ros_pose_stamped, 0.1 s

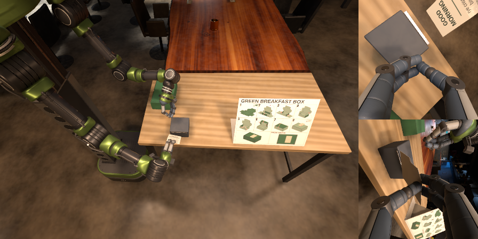R 585 -243 963, 17 95 -26, 5 25 97, 0, tips 0 -3 142, 12 8 147, -12 6 147. L 551 -50 957, 12 -40 -91, -69 -69 21, 0, tips 0 5 144, 12 -3 146, -12 -5 146. Base. Camera 718 -664 1817, -10 56 -82, 99 8 -7
right_pose: {position: {x: 0.5845, y: -0.2427, z: 0.9631}, orientation: {x: 0.073, y: 0.789, z: 0.607, w: 0.054}}
right_gripper: {position: 0.0000}
right_thumb: {thumb_x: 0.0000, thumb_y: -0.0031, thumb_z: 0.1418}
right_index: {index_x: 0.0115, index_y: 0.0075, index_z: 0.1472}
right_middle: {middle_x: -0.0115, middle_y: 0.0065, middle_z: 0.1469}
left_pose: {position: {x: 0.5513, y: -0.0499, z: 0.9572}, orientation: {x: 0.910, y: -0.354, z: 0.135, w: 0.170}}
left_gripper: {position: 0.0000}
left_thumb: {thumb_x: 0.0000, thumb_y: 0.0054, thumb_z: 0.1441}
left_index: {index_x: 0.0115, index_y: -0.0028, index_z: 0.1464}
left_middle: {middle_x: -0.0115, middle_y: -0.0049, middle_z: 0.1461}
base: {forward: 0.0000, left: 0.0000, turn_left: 0.000}

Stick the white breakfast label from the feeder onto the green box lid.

right_pose: {position: {x: 0.5845, y: -0.2429, z: 0.9655}, orientation: {x: 0.072, y: 0.791, z: 0.605, w: 0.055}}
right_thumb: {thumb_x: 0.0000, thumb_y: 0.0092, thumb_z: 0.1362}
right_index: {index_x: 0.0115, index_y: -0.0145, index_z: 0.1342}
right_middle: {middle_x: -0.0115, middle_y: -0.0144, middle_z: 0.1351}
left_pose: {position: {x: 0.5515, y: -0.0500, z: 0.9571}, orientation: {x: 0.910, y: -0.354, z: 0.135, w: 0.170}}
left_thumb: {thumb_x: 0.0000, thumb_y: 0.0047, thumb_z: 0.1439}
left_index: {index_x: 0.0115, index_y: -0.0010, index_z: 0.1455}
left_middle: {middle_x: -0.0115, middle_y: -0.0049, middle_z: 0.1465}
base: {forward: 0.0000, left: 0.0001, turn_left: 0.000}
